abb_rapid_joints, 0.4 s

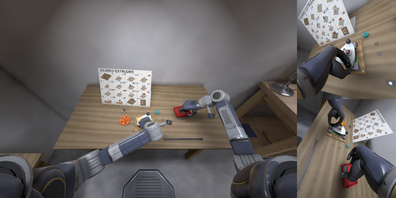R joints 60 41 -62 80 71 -85 -67, 480 -251 126, 0 0 -100, 34 94 0, 11, tips 18 28 106, 17 66 107, 6 43 74, -10 40 66, -22 39 59. L joints 8 22 -72 92 -16 -95 83, 412 2 69, 0 -1 -100, -92 -38 0, 18, tips 15 -28 124, 23 -61 125, 7 -61 125, -10 -42 56, -22 -42 51. Torso joints 717. Base. Head 0 50. Camera 110 -1 733, 64 0 -77, 0 -100 0
T_ROB_R: MoveAbsJ [60.0,41.5,-62.1,79.9,70.7,-85.0,-66.7], vmax, fine, tool0;
T_ROB_R: g_MoveTo 11.4;
T_ROB_R: Set_thumb [17.6,28.1,106.4];
T_ROB_R: Set_index [17.4,65.9,107.3];
T_ROB_R: Set_middle [6.4,43.1,73.8];
T_ROB_R: Set_ring [-9.8,40.3,66.0];
T_ROB_R: Set_little [-21.5,39.1,59.2];
T_ROB_L: MoveAbsJ [8.5,21.6,-71.5,91.6,-16.4,-94.5,83.2], vmax, fine, tool0;
T_ROB_L: g_MoveTo 17.5;
T_ROB_L: Set_thumb [15.3,-28.4,123.5];
T_ROB_L: Set_index [23.4,-61.4,124.7];
T_ROB_L: Set_middle [6.6,-60.5,125.0];
T_ROB_L: Set_ring [-9.9,-42.2,56.0];
T_ROB_L: Set_little [-22.0,-41.7,51.1];
Set_torso [716.7];
Set_base [0.0,0.0,0.0];
Set_head [0.0,50.0];

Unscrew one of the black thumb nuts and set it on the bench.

T_ROB_R: MoveAbsJ [60.1,41.5,-62.1,80.0,70.7,-85.0,-66.6], vmax, fine, tool0;
T_ROB_R: g_MoveTo 11.1;
T_ROB_R: Set_thumb [17.6,27.9,106.5];
T_ROB_R: Set_index [17.6,65.7,107.4];
T_ROB_R: Set_middle [6.4,43.2,73.9];
T_ROB_R: Set_ring [-9.8,40.4,66.2];
T_ROB_R: Set_little [-21.2,39.2,59.0];
T_ROB_L: MoveAbsJ [-7.9,27.5,-59.7,82.1,-12.4,-107.9,103.7], vmax, fine, tool0;
T_ROB_L: g_MoveTo 2.9;
T_ROB_L: Set_thumb [17.3,-37.2,121.1];
T_ROB_L: Set_index [22.5,-56.8,123.3];
T_ROB_L: Set_middle [6.3,-56.1,123.8];
T_ROB_L: Set_ring [-10.7,-43.5,55.4];
T_ROB_L: Set_little [-21.3,-40.9,51.6];
Set_base [-0.1,-0.2,0.0];
